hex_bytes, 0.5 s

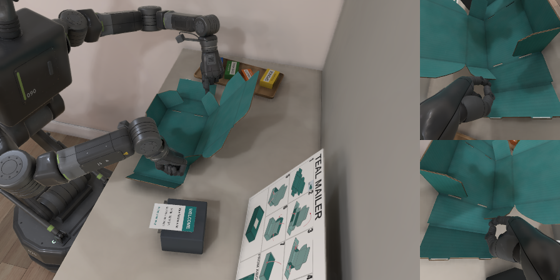R -98 813 639, -10 96 -24, 63 25 73, 0, tips 33 78 94, 30 109 121, 6 40 64, -10 38 58, -22 38 55. L 25 813 1114, 3 96 26, -20 -25 95, 0, tips 32 -78 95, 29 -108 122, 5 -40 64, -10 -38 59, -22 -37 54. Base. Camera 1674, 3 71 70, 100 -4 0

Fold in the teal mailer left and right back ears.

9CB91A72072C8A38DFFFF8008008008038127F68008008008008008008008008009CB6EE7148DC89D72CFFF8008008008007EC7F4800800800800800800800800800800800800
